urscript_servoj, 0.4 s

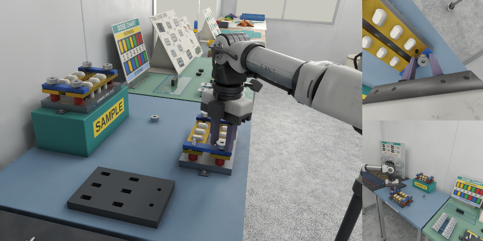R joints -77 101 80 131 75 91 72, 586 62 78, -1 0 -100, -80 60 1, 33. Torso joints 596. Base. Camera 596 683 429, 13 -89 -44, -99 -16 4
servoj([-1.3471, 1.7546, 1.3920, 2.2872, 1.3134, 1.5891, 1.2501])
rq_move(178)
set_torso([0.596])
set_base([0.000, 0.000, 0.0000])

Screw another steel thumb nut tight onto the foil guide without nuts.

servoj([-1.3656, 1.8507, 1.4318, 2.2909, 1.2716, 1.4931, 0.4226])
set_base([0.000, 0.000, 0.0001])
